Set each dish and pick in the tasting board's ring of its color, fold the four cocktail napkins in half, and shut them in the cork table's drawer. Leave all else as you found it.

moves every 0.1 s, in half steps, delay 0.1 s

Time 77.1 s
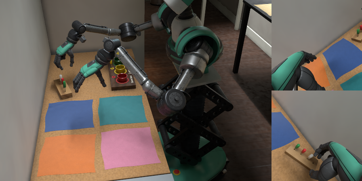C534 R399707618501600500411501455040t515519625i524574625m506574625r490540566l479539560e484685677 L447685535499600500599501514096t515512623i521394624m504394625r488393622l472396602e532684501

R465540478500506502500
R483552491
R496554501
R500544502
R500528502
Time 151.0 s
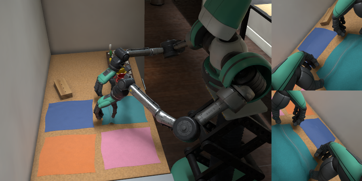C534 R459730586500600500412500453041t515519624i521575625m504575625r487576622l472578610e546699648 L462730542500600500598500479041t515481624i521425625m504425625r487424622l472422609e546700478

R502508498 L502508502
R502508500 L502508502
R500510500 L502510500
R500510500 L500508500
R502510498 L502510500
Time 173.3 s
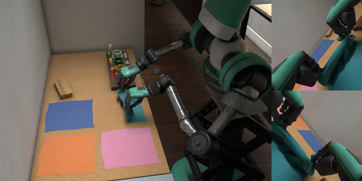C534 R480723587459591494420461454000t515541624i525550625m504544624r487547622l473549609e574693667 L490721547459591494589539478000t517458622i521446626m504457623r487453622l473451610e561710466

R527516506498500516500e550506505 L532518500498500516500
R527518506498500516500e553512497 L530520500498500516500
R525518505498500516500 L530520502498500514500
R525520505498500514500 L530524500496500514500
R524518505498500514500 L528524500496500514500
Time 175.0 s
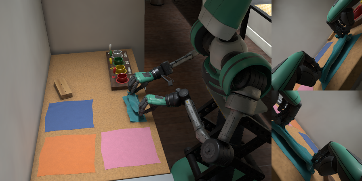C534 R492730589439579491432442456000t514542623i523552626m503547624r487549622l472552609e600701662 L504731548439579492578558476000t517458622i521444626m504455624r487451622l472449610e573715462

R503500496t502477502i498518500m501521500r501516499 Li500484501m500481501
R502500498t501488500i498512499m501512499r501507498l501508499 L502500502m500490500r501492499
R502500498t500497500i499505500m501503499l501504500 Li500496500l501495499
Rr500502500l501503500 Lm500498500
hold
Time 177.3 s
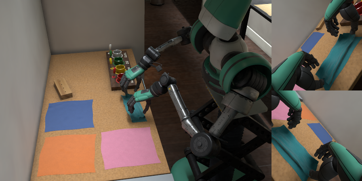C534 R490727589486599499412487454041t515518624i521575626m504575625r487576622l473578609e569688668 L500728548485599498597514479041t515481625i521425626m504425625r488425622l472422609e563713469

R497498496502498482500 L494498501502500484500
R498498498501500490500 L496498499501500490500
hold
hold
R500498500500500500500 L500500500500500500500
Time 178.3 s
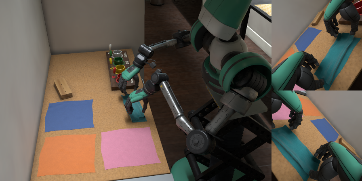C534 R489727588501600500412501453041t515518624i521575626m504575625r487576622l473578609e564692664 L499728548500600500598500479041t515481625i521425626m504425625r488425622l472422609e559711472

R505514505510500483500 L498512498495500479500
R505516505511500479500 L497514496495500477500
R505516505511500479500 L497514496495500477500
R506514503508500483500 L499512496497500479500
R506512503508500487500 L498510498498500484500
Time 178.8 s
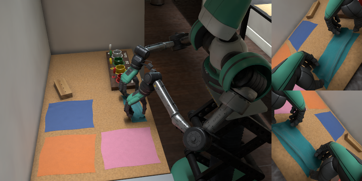C534 R491731589515599508413517454041t515518624i521575626m504575625r487576622l473578609e559694661 L499731547516599496596483479041t515481625i521425626m504425625r488425622l472422609e556710475

R504508503505500491500 L498506498497500490500
R502504502503500494500 L498504500497500494500
hold
R500500500
hold
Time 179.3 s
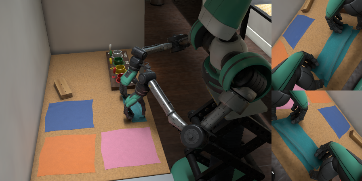C534 R492733590523597512415526455041t515518624i521575626m504575625r487576622l473578609e556695659 L499733547525597494594474480041t515481625i521425626m504425625r488425622l472422609e555709478

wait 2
R500500500
R500502500 L500502500
R500504500 L500504498
R500506500 L500508498
R500508500 L500508500
R502508500 L502508500
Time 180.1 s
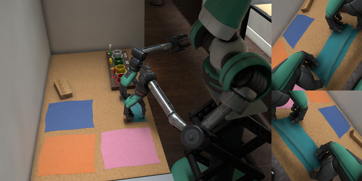C534 R492734590523597512414525455041t515518624i521575626m504575625r487576622l473578609e557696659 L499734547525597494595474480041t515481625i521425626m504425625r488425622l472422609e555709478

R500498500 L500498500
hold
Lm500498501
hold
hold
hold
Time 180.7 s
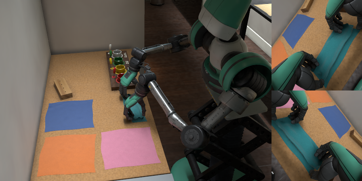C534 R492734590523597512414525455041t515518624i521575626m504575625r487576622l473578609e557696658 L499734547525597494594474480041t515481625i521425626m504424626r488425622l472422609e555710478

L502500500
R502500500
R502502500 L502502500
R502502500
R502502500 L500502500
R502502500 L500502500
R500504500
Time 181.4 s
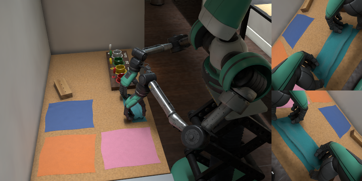C534 R492734590522597512414525455041t515518624i521575626m504575625r487576622l473578609e557696659 L499734547525597494595474480041t515481625i521425626m504425626r487425622l472422609e555710478

hold
R502502500 Lm500500499
R502502500 L500502498
hold
R500504500
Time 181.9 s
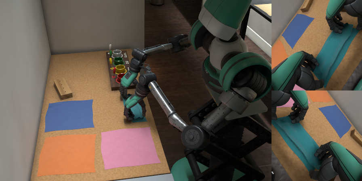C534 R492735590522597512414525455041t515518624i521575626m504575625r487576622l473578609e557696659 L499734547525597494595474480041t515481625i521425626m504425625r488425622l472422609e555710477

hold
Lm500500501
hold
Ri499501500
Rm500501500 Lm500499501
hold
Lm500498501
Ri500502500
R498502502 L498502500m500498500
R496504501 L496502499
R494504501i500502500 L494502499
R492502499 L494502501
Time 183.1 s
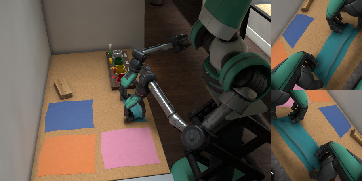C534 R492735590522597512414525455041t515518624i521574625m504575625r487576622l473578609e557696659 L499734546525597494595474480041t515481625i521425626m504426625r487425622l472422609e555710477

R492502499 L492502501m500497501
R492504501 L494502499
R494504501m499502501 L494504499r500500499
R494504501i501504500 L494502499m500499500
R492504499 L492500499m500501500
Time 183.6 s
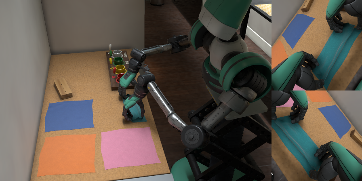C534 R491735590522597512414525455040t515518624i521573625m504574625r487576622l473578609e556696658 L497735546525597494595474480042t515481625i521425626m504423626r487424622l472422609e555709478

R492502499m500503501 L492502499m500501499
R492502499i500504501m500504501 L494504499r500500501
R494504501i500504501 L494504499
R494504501i500504501m500504501 L494502499i500498500
R492504499m500504501 L494502499i500497500
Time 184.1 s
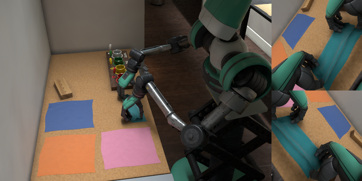C534 R489735590522597512414525455041t515518624i521574625m504574625r487576622l473578609e555697657 L496735546525597494595474480040t515481625i521427625m504424625r487424622l472422609e554709478

R490504499m500504501 L492504499
R492504501m500504501 L492504499i500496500
R492504501 L492502497
R492504501i499505501 L492504497i500495501
R492504499m500504501 L492504499i500495501
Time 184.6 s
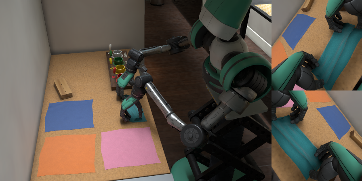C534 R488735589522597512414525455041t515518624i521574625m504575625r487576622l473578609e554697656 L494736546525597494595474480040t515481625i521427625m504425625r487424622l472422609e554709478

R492504499 L492504499i500494501
R490506501502500498500m500504501 L492504497
R490506501i500505501 L490504497i500492501
R490504501 L490504497
R492504501m500503501 L490504497i499491501
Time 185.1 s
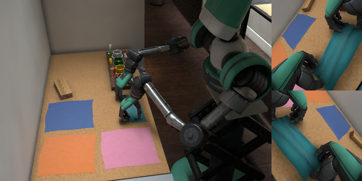C534 R486735589522597512415525455042t515518624i521575625m504576625r488575621l473578609e553698655 L493736546525597495595475480040t515481625i521428625m504425625r487424622l472422609e554708478

R490506501 L490504497
R490506501 L490504497i499490501
R490504501 L490504497
R490504499i500505500m500502501r500502500 L490506497i500490501
R490506499 L490506497
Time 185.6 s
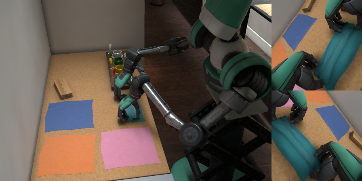C534 R485735589522597512415525455042t515518624i521575626m504576626r488575621l473578609e552698654 L491735546525597495595475479041t515481625i521426625m504425625r487424622l472422609e553708479

R492506499 L490504497i500490501
R492504501 L490504497i500489501
R492504501 L492506497
Rr500499500 L494506497
Ri500503500m499502500
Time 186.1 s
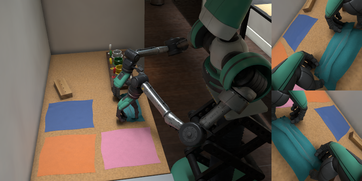C534 R483735589522597512415526455042t515518624i521576626m504575626r488576621l473578609e551698653 L490735545525597495595475479041t515481625i521426625m504425625r487424622l472422609e552708479

hold
hold
Rm500502500
R498502500t500505500i500496500m500495500r500495500l500496500 L498504498t500494499i500503500m500504500r500506500l500506500
R498498500t500511500i500490500m500489500r500490500l500491500 L498500498t500489500i500511500m500510500r500511500l500511500e495494495
R498490500t500512500i500488500m500488500r500488500l500489500 L498492498t500488500i500513500m500511500r500513500l500512500e489486490
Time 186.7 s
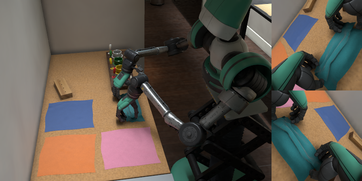C534 R483735589523597512415526455038t515520624i521574625m504573625r488573621l473576609e551698653 L489735545525597495595475480038t515479624i521425626m504426625r487427622l472425609e552707479

R500480500t500511500i500488500m500488500r500489500l500489500 L500482500t500490500i500513499m500511500r500508500l500510500e485480488
R504472501t500503499i500498499m500499499r500495500l500494500 L504472503t500497499i500503499m500501500r500505500l500505500e487482492
R512474502497500504500t501511497i500494498m500497499r500495500l500494500 L512472504502500502500t501491497i500505498m500502499r500505500l500505500
R516480502495500507500t502519494i500490497m501495498r500496500l500495500 L515478506503500506500t501485495i499508498m500503499r500505500l500504500
R522490503492500513500t502520493i500489497m501493498r500496500 L519488507504500515500t501485496m500505499
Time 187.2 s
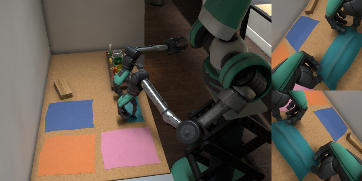C534 R484730589521597511414524455011t515535623i521561624m504562625r488560621l472562610e551697654 L490730545524597495595476480012t516465623i521439624m504436625r487440622l472438609e550704477

R520496503492500515500t499494503i500502502m500499501r500501500l500501500 L519496507504500517500
Rt499491504i500504502 Lt499509504i501496502m500501501r500498500l501498500
R504500501497500504500t500499501i500499500m500500501 L504500501501500504500t500506503i501499501m500499501
Rt500498500i500499500m500500501 Lt499510503i501497501m500500501
Rt500496501i500500501 Ll500499500
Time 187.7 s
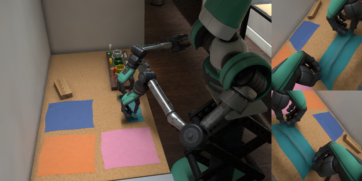C534 R487729589513599507413515454003t516540623i521558624m504559625r488560622l472562610e557695659 L493730547515599497597485479005t516462623i521442625m504440625r487440622l473438609e553706474

Ri500502501m500501500
hold
L502502500
R500504500
R502506500 L500504500
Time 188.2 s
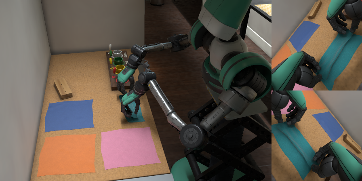C534 R486729589513599507413515454010t515534624i521559625m504559625r488560622l472562610e557695659 L493730546515599497597485479010t515466624i521441625m504440625r487440622l473438609e553706474

R502506500 L500504500
R502504500 L502506500
R500504500
R500504500 L500504500
R500504500 L500504500
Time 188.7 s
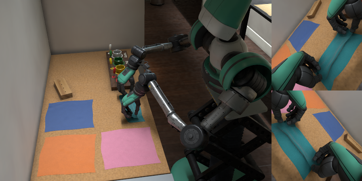C534 R487731589514599507413515454010t515534624i521559625m504559625r488560622l472562610e557695659 L493731547515599497597485479010t515466624i521441625m504440625r487440622l473438609e553707474

R502504500 L502506498
R502504500 L502504498
R502504500 L502504500
R500504500
L500502500
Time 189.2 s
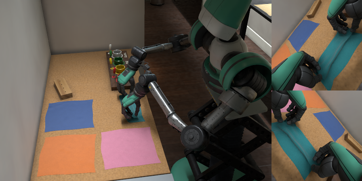C534 R487732589513599507413515454010t515534624i521559625m504559625r488560622l472562610e558696659 L493732546515599497597485479010t515466624i521441625m504440625r487440622l473438609e554707474

hold
R502500500
hold
hold
R502498500500500502500 L504498503500500502500
R506496499497500506500 L508496503501500504500
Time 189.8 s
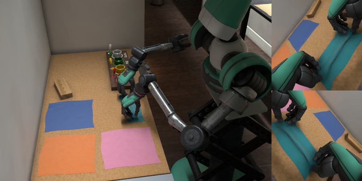C534 R487732589513599507413515454010t515534624i521559625m504559625r488560622l472562610e558696659 L493732546515599497597485479010t515466624i521441625m504440625r487440622l473438609e554707474

R514492500495500509500 L515492506503500510500
R524488501492500515500 L521490509502500516500
R530490502491500519500 L529490512503500523500
R534496503489500521500 L533496512505500525500
R530506500490500517500 L531508512505500521500
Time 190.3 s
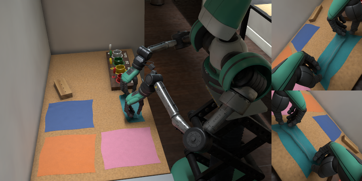C534 R491731589504600502412504453010t515534624i521559625m504559625r488560622l472562610e564692665 L497731548504600499598495479010t515466624i521441625m504440625r487440622l473438609e557709472

R526516500492500513500 L523518507502498514500
R516522500495500507500 L513522506501500508500
R506522501 L506522503501500504500
R500518500 L502516500
R500512500 L500512498
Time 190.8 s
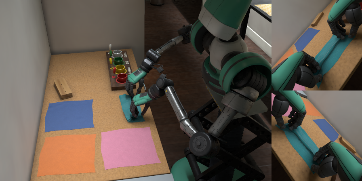C534 R495734589493600497412493453010t515534624i521559625m504559625r488560622l472562610e572686670 L501734550492600502598508479010t515466624i521441625m504440625r487440622l473438609e563712469

R500506500
L500502500
hold
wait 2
R500500500 L500500500
R500504500 L500502500
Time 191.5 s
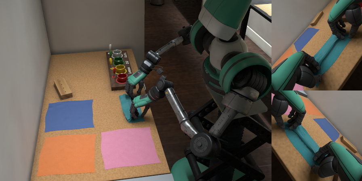C534 R495736589494600497412493453010t515534624i521559625m504559625r488560622l472562610e573687670 L501736550492600502598508479010t515466624i521441625m504440625r487440622l473438609e563713468

L500504500
R500506500 L500506500
R500504500
R500506500 L500504500
L500504500
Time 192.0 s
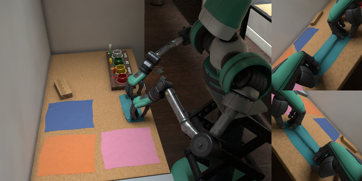C534 R495737589494600497412493453010t515534624i521559625m504559625r488560622l472562610e573688669 L501737550492600502598508479010t515466624i521441625m504440625r487440622l473438609e564713468

hold
R500504500 L498506500
L498504500
Rt500499500 Lt501500501
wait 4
R500502500 L500504500
R500500500 L498500500
R496496499 L496498499
R494494499 L492496497
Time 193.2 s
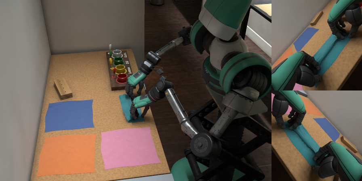C534 R495737589494600497412493453010t515534624i521559625m504559625r488560622l472562610e573688669 L501737550492600502598508479010t515466625i521441625m504440625r487440622l473438609e564713468

R490494499 L488496496
R488498498 L486496496
R488502498 L488500496
R492506499 L494504497
R498506500 L498506500
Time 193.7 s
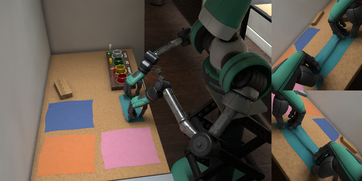C534 R493736589494600497412493453010t515534624i521559625m504559625r488560622l472562610e571689668 L499736549492600502598508480010t515466625i521441625m504440625r487440622l473438609e563712469

R500504500 L500504500
Rt500501500 L500504500t500500499
hold
hold
hold
hold
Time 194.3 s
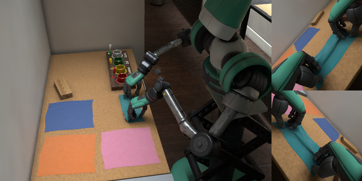C534 R493737589494600497412493453010t515534624i521559625m504559625r488560622l472562610e571690668 L498737549492600502598508479010t515466624i521441625m504440625r487440622l473438609e563712468

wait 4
Lt500500501
Rt501500500
hold
hold
R500504500
hold
Lt499500500
hold
hold
R498504500t501493501i500506500m500506500r500506500l500506500 L498504500t500506500i500495500m500495500r500495499l500495500
R496502497t501486500i500512500m500512500r500509500l501509500 L496504499t500513499i500489500m500489500r500491499l500491500
R494502497t501477500i500517500m500517500r500515500l499515500 L494502499t500521499i500484500m500486500r500486500l499486500
R494504497t501473499i500515500m500515500r500511500l500513500 L494502499t500526498i500484500m500485500r500484500l500486500
R494504499t500476499r500511500l500511499 L494502499t500525499l500490500
